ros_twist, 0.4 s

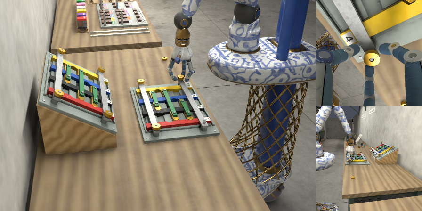R 374 112 56, -1 1 -100, 56 -83 -1, 40, tips 0 -27 146, 25 14 147, -24 14 146. Base. Camera 741 1559 784, -15 -85 -51, -98 18 0

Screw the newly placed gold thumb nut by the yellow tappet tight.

twist: {linear: {x: 0.001, y: -0.002, z: 0.002}, angular: {x: 0.02, y: -0.04, z: 2.23}}
gripper: {position: 0.040}
thumb: {thumb_x: 0.000, thumb_y: 0.000, thumb_z: 0.000}
index: {index_x: 0.000, index_y: 0.000, index_z: 0.000}
middle: {middle_x: 0.000, middle_y: 0.000, middle_z: 0.000}
cmd_vel: {linear: {x: 0.000, y: 0.000}, angular: {z: 0.000}}
